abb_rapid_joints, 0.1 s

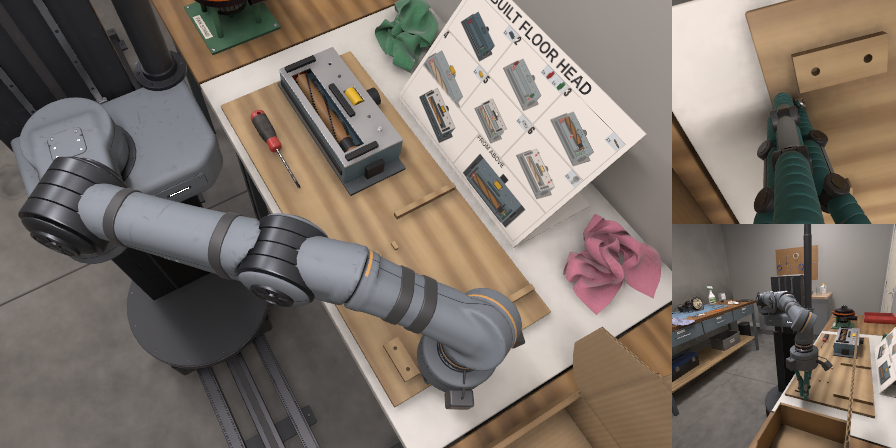R joints 4 -47 77 30 -26 88 78, 596 344 24, 0 0 -100, -87 -49 0, 7. Torso joints 790. Base. Camera 652 127 894, -39 22 -89, 49 87 0
MoveAbsJ [4.3,-47.4,76.5,29.7,-25.8,88.1,77.8], vmax, fine, tool0;
g_MoveTo 7.4;
Set_torso [790.4];
Set_base [0.0,0.0,0.0];

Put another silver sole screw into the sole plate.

MoveAbsJ [4.4,-47.6,76.6,29.7,-25.7,88.0,77.8], vmax, fine, tool0;
g_MoveTo 7.2;
Set_base [-0.1,0.0,0.0];
